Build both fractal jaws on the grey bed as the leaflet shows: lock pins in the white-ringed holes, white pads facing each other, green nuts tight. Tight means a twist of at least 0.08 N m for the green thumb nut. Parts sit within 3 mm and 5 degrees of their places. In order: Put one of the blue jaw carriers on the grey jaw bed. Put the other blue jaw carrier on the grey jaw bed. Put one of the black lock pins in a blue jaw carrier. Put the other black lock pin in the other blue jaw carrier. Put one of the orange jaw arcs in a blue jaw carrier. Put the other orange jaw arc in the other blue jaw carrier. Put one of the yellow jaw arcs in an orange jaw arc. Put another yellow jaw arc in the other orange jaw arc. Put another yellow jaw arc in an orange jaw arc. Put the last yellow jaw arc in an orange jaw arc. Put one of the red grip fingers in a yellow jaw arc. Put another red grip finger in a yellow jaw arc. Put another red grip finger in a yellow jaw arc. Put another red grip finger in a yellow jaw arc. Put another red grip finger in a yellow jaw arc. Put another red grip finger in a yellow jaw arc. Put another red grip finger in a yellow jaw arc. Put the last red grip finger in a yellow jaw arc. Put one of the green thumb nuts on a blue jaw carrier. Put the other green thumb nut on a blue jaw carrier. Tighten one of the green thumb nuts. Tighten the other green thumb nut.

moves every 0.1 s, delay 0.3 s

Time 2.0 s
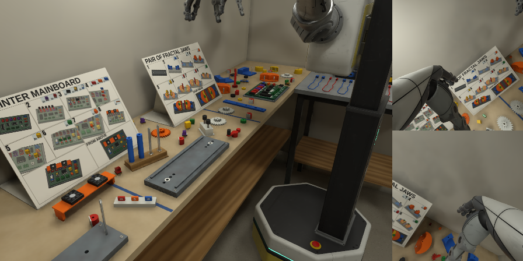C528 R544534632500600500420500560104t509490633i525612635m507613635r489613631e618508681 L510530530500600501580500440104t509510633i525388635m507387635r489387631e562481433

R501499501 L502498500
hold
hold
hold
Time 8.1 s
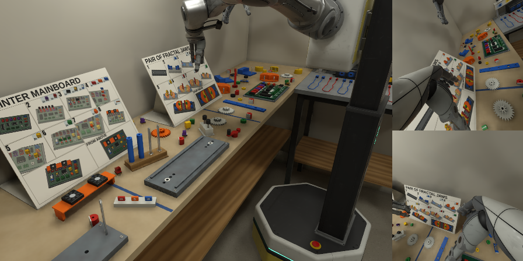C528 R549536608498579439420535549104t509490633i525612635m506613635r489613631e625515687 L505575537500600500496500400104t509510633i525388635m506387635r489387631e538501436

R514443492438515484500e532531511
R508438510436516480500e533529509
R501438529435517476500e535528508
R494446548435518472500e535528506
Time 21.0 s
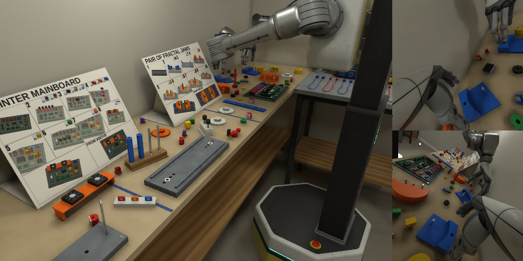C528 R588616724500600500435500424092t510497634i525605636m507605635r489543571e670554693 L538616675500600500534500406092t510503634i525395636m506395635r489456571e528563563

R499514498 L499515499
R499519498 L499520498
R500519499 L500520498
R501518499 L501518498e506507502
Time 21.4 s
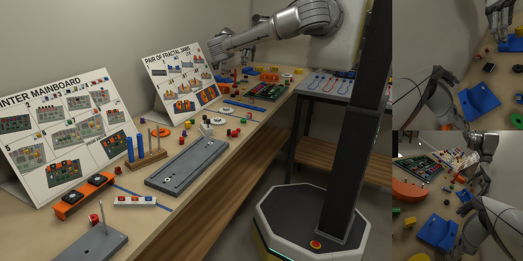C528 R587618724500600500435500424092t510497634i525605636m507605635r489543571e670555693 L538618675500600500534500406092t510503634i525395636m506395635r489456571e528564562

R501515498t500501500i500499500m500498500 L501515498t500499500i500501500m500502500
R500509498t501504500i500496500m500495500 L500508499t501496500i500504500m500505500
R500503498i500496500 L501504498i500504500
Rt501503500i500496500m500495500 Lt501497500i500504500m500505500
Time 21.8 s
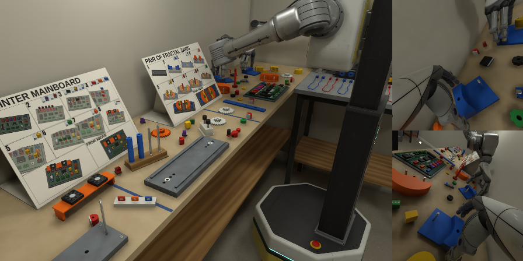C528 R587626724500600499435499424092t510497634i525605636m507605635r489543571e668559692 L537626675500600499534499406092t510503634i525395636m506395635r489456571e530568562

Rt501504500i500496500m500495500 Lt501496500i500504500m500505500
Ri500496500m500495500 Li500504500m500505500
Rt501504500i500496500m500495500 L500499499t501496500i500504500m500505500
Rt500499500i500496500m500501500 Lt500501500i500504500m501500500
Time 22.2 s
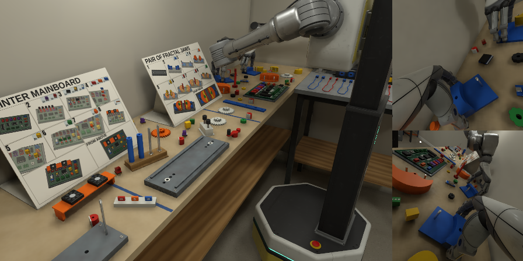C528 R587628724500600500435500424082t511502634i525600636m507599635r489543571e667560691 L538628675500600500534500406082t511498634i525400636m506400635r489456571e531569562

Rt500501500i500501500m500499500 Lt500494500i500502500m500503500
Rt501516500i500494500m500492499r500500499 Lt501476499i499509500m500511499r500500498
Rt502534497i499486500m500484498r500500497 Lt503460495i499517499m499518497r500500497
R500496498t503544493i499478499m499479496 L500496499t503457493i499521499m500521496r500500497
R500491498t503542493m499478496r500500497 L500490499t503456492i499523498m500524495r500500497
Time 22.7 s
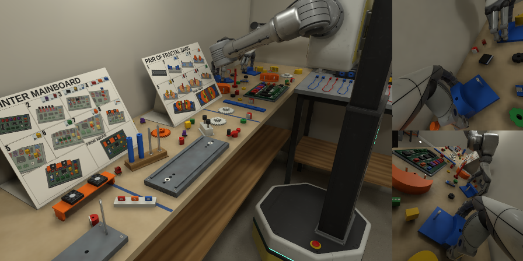C528 R587628724500600500435500424079t511502634i525597636m507597635r489543571e667560691 L537628675500600500534500406078t511497634i525404636m507403635r489456571e531569562

R500476498t503543492i498477498m499476496r500500497 L500475498t503456492r500500497
R501461498t503543492r500500497 L501460498t503456492r500500497
R501452496500502500500t503543492i498477498r500501497e507478507 L501452498t503456492r500499497
R501451491500505500500t503544492r500501497e513478506 L501451499t504456492r500499497
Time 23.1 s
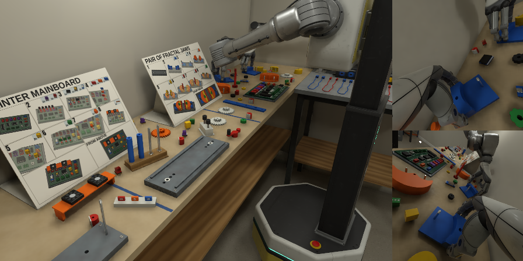C528 R587627724500600500435500424074t511506634i526596636m507596635r489543568e667560692 L537627675500600500534500406074t511494634i526404635m507404635r489456568e531569562

R500451481500511500500t503544492r500501497e524478504 L500451499t504456492r500499497e491471506
R500453469500518500500t503544492r500501497e534478502 L502451498t504456492r500499497e492471505
R501460458500525500500t503544492e541477499 L512455492t504456492e493477502
R500468450499530500500t503544492r500501498e542476496 L523462483t504456492r500499499
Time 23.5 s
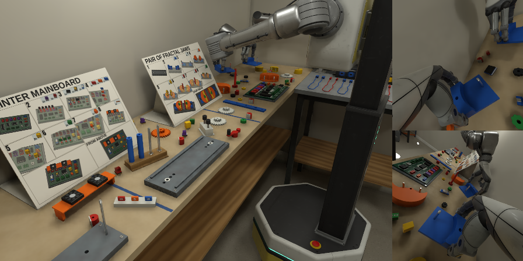C528 R587610722500600500432500427073t511506634i525595635m507596635r489544564e673551694 L537609675500600500535500406074t511494634i526405635m508404635r489455564e526560562

R500478445499533501500t503544492r500502499e538479494 L531476470500501500500t504456492m498523496r500499499
R500486442499534501500t503544492 L531490459500502500500t504456492
R499493440499534501500t503544492 L517499449499503500500t504456492
R498497441499533501500t503544492 L500501443499505499500t504456492
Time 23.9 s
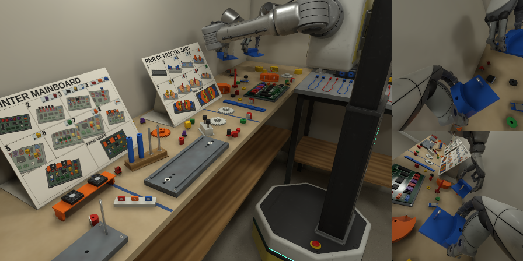C528 R587593707501600501412502453073t511506634i525595635m507596635r489545561e690540694 L542592672500600500535500406074t511494634i526405635m508404635r489454561e522551562

R498499449500528501500t503544492 L486501440499506499500t504456492
R499499461500522501500t503544492m500477496 L480501440499506499500t504456492e476499442
R500499478499513501500t503544492 L479500441499506499500t504456492e479494441
Rt503544492 L479500441499506500500t504456492
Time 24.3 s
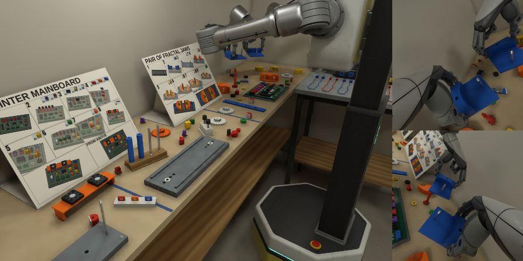C528 R587589684501600500400501500073t511506634i525595635m507596635r489547560e700538692 L549589652500600501531501405074t511494634i526405635m507405635r489453560e515554549

Rt502544492 L479500441499506500500t504456492
Rt502544492 L479500441499506500500t504456492
Rt502544492 L479500440499507499500t504456492
Rt503544492 L478500440499507499500t504456492
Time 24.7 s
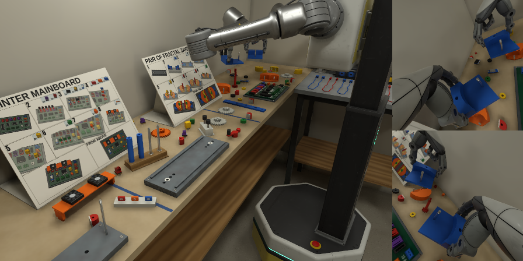C528 R587589673500600500402500521073t511506634i526595635m507596635r489547560e698545691 L541589628500600501522501402074t511494634i526405635m507405635r489453560e507553523

Rt503544492 L478500440499506499500t504456492
Rt503544492 L479500441499506500500t504456492
Rt503544492 L479500441499506500500t504456492e514465434
Rt503544492 L478500442499506500500t504456492
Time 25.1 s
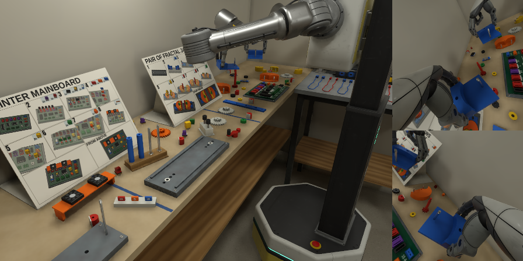C528 R587589673500600499402500521073t511506634i526595635m507596635r489547560e698544691 L532589604500600501513501401074t511494634i526405635m507405635r489453560e505549495

Rt503544492 L478500441499506499500t504456492
Rt503544492 L479499443499506499500t504456492
Rt503544492 L482499451500505500500t504456492
Rt503544492 L486499462500503500500t504456492
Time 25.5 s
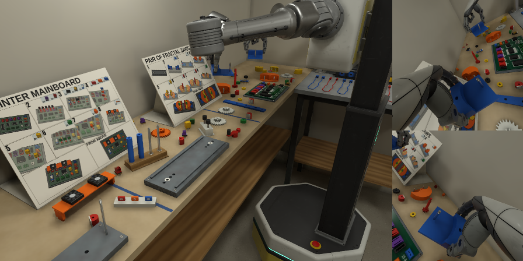C528 R587589673500600499402500521073t511506634i526595635m507596635r489547560e698545691 L523589580500600500504500400074t511494634i526405635m507405635r489453560e511536466

Rt503544492 L492500478t504456492
Rt503544492 L497500492t504456492
Rt503544492 Lt504456492
Rt503544492m499477496 L500499500499500500500t504456492
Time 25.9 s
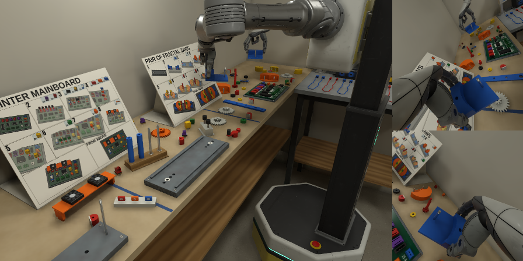C528 R587589673500600499402500521073t511506634i526595635m507596635r489547560e698545691 L516589560500600501497501400074t511494634i526405635m507405635r489453560e522520448

Rt503544492 Lt504456492m500523496
Rt503544492 Lt504456492
Rt503544492 L502499499t504456492
Rt503544492 Lt504456492
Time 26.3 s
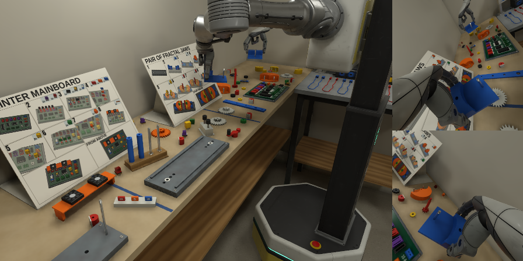C528 R586589673500600499402500521073t511506634i526595635m507596635r489547560e697545691 L515589558500600500497500400074t511494634i526405635m507405635r489453560e523519447

Rt503544492 Lt504456492
R501499500t503544492 Lt504456492
Rt503544492 Lt504456492
Rt503544492 Lt504456492
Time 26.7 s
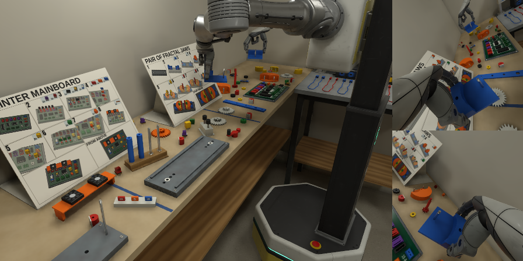C528 R586589673500600499402500521073t511506634i526595635m507596635r489547560e698545691 L515589558500600500497500400074t511494634i526405635m507405635r489453560e523519447

Rt503544492 Lt504456492
Rt503544492 Lt504456492
Rt503544492 Lt504456492 B499501500
Rt502544492 Lt505456492 B498506500
R501499499t502544492 Lt505456492 B496512501
Rt502544492 Lt505456492 B493519502
Rt502544492 Lt505456492 B490525502
Rt502544492 Lt505456492 B488532502
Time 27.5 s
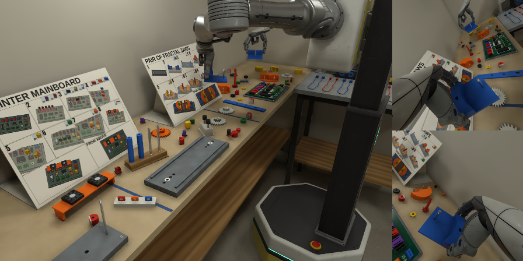C528 R586590673500600499402500521073t511506634i526595635m507596635r489547560e697545690 L515589557500600499497499400074t511494634i526405635m507405635r489453560e522519446

Rt502544492 Lt505456492 B485538503
Rt502544492 Lt505456492 B483543504
Rt502544492 Lt505456492 B481548504
Rt502544492 Lt505456492 B480553504
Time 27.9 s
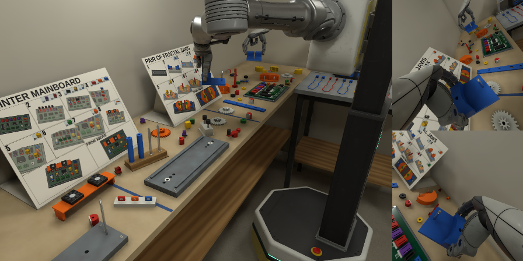C528 R583589662500600499402500520073t511506634i526595635m507596635r489547560e694545680 L512589546500600499498499400074t511494634i526405635m507405635r489453560e520519435

Rt502544492 Lt505456492 B478557505
Rt502544492 Lt505456492 B477561505
Rt502544492 Lt505456492 B475564505
Rt502544492i499478498 Lt505456492 B474567505
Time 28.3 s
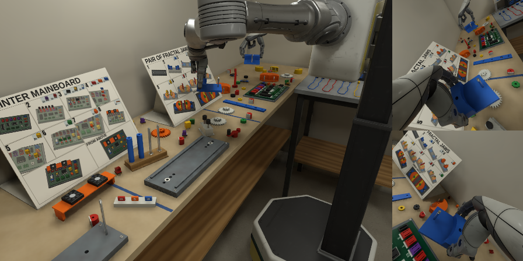C528 R576590641500600499402500519073t511506634i526595635m507596635r489547560e686545660 L506589524500600499499499400074t511494634i526405635m507405635r489453560e515519413

Rt502544492 Lt505456492i497522499 B473568506
Rt502544492 Lt505456492 B473570506
Rt502544492 Lt505456492 B473571506
Rt502544492 Lt505456492m499523496 B473571505
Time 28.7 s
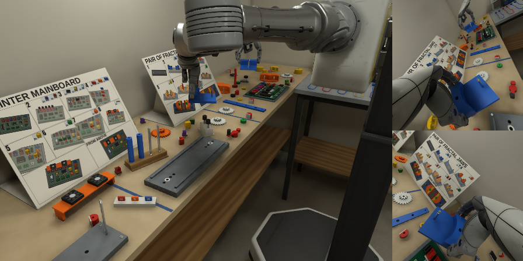C528 R567589612500600499402500518073t511506634i526595635m507596635r489547560e677545634 L499589495500600500500500400074t511494634i526405635m507405635r489453560e510519384

Rt503544492 Lt505456492 B473570505
Rt503544492 Lt505456492 B473568506
Rt503544492 Lt505456492 B474567506
Rt503544492 Lt505456492 B475564505
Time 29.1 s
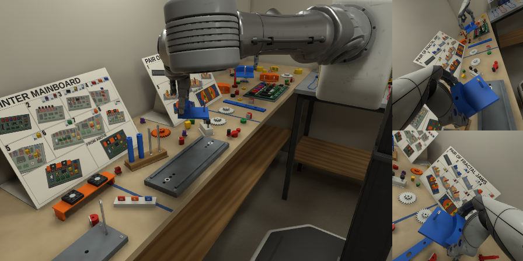C528 R557589580500600499401500516073t511506634i526595635m508596635r489547560e667545604 L491589461500600500502500400074t511494634i525405636m507405635r489453560e504519351

Rt503544492 Lt505456492 B477561505
Rt503544492 Lt505456492 B478558505
Rt503544492 Lt505456492 B479554504
Rt503544492 Lt505456492 B481549504
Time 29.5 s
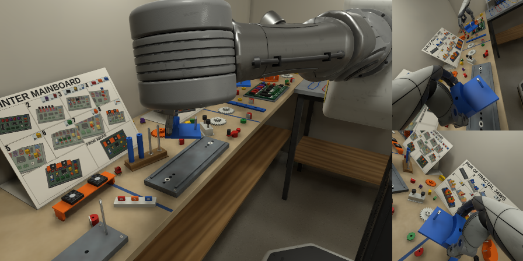C528 R548589549500600500401500515073t511506634i526595635m508596635r489547560e658545575 L484589430500600500503500400074t511494634i525405636m507405635r489453560e499519320

Rt503544492 Lt505456492 B483544504
Rt503544492 Lt505456492 B485538503
Rt503544492 Lt505456492 B488532502
Rt503544492 Lt505456492 B490526502
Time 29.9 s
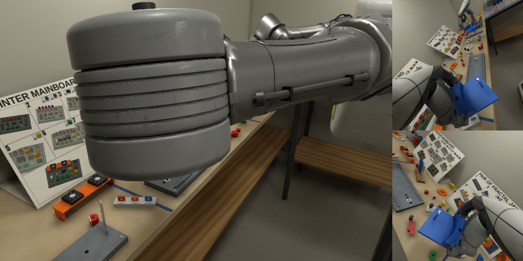C528 R541589524500600500401500513073t511506634i526595635m508596635r489547560e651545551 L479589404500600500505500400074t511494634i525405636m507405635r489453560e495519295

Rt503544492i498478498 Lt505456492 B492520502
Rt503544492 Lt505456492 B495513501
Rt503544492 Lt505456492 B498506500
R502500502t503544492 Lt505456492
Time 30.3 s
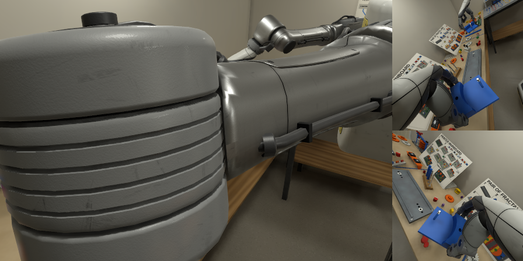C528 R537589509500600500401500513073t511506634i526595635m508596635r489547560e647545537 L476589388500600500506500400074t511494634i525405636m507405635r489453560e493519279

Rt503544492 Lt505456492
Rt503544492 Lt505456492
Rt503544492 Lt505456492
Rt504544492 Lt505456492
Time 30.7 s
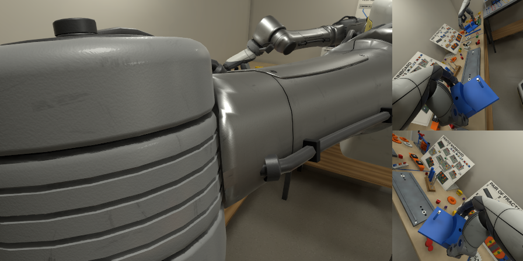C528 R536589505500600500401500512073t511506634i526595635m508596635r489547560e646545533 L475589384500600500506500400074t511494634i525405636m507405635r489453560e492519275

Rt504544492 Lt505456492i499522498
Rt504544492 Lt505456492
Rt504544492 Lt505456492
Rt504544492 Lt505456491
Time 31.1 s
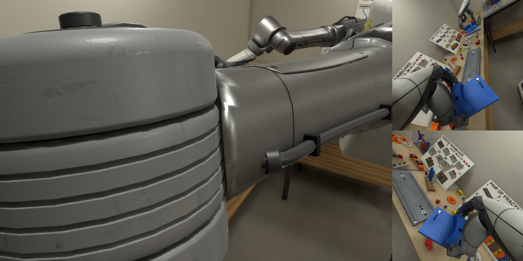C528 R537589506500600499401500512073t511506634i526595635m508596635r489547560e646545533 L475589384500600500506500400074t511494634i525405636m507405635r489453560e492519275

Rt504544492 Lt505456491
R498501495500502500500t504544492 Lt505456491
R487509483500507500500t504544492 Lt505456492
R476517472500513500500t504544492 Lt505456492
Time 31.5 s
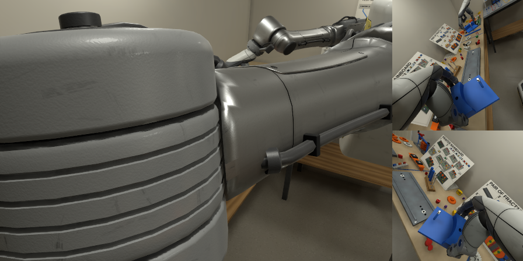C528 R537589506500600499401500512073t511506634i526595635m508596635r489547560e646545533 L475589385500600500506500400074t511494634i526405636m507405635r489453560e492519275

R469522464500517500500t504544492 Lt505456492
R467523461500518500500t504544492 Lt505456492
R467524459500518501500t504544492 Lt505456492
R470527461500517501500t504544492 Lt505456492
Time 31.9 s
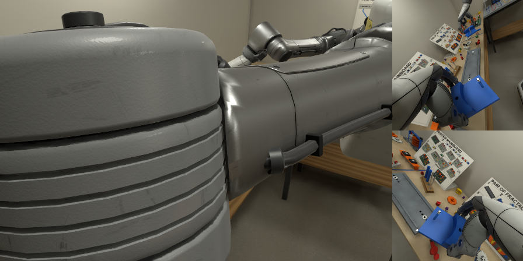C528 R530594498500600499403500525073t511506634i526595635m508596635r489547560e637555533 L475589385500600500506500400074t511495634i526405635m507405635r489453560e492519275

R476531469501514501500t504544492 Lt505456492
R484533479501509500500t504544492 Lt505456492
R492528489500505500500t504544492e490517486 Lt505456492
R498522495t504544492e499510493 Lt505456492
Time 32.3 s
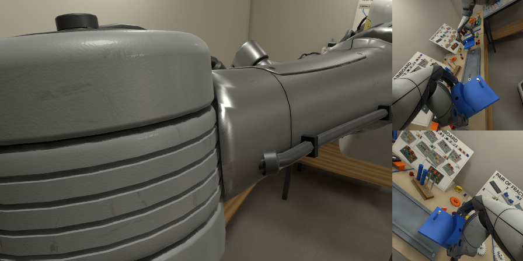C528 R516605482499600498412500548073t511506634i526595635m508596635r489547560e612576523 L475589384500600500506500400074t511495634i526405635m507405635r489453560e492519275

R501515499t504544492 Lt505456492
R501511499t504544492 Lt505456492
R501506500t504544492 Lt505456492
R501504500t504544492 Lt505456492
